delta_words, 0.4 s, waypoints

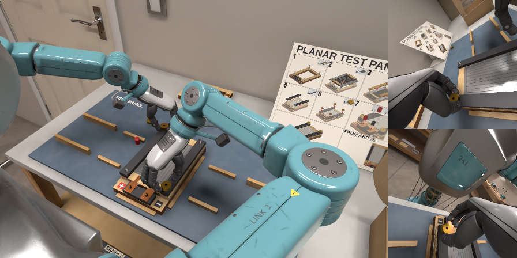R -66 532 403, -1 100 0, -86 -1 -51, 31, tips 15 24 124, 24 70 125, 6 70 125. L -90 547 620, 0 100 0, -99 0 -12, 17, tips 16 -31 124, 24 -62 125, 6 -64 125. Base. Camera 614, 0 67 74, 100 0 0

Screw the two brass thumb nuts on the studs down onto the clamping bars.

R down 13 ccw 11 tipright 1 open 1t500500500i500500500m500500500 L right 1 up 1 away 2 cw 27 close 15t498489497i499504498m500505498
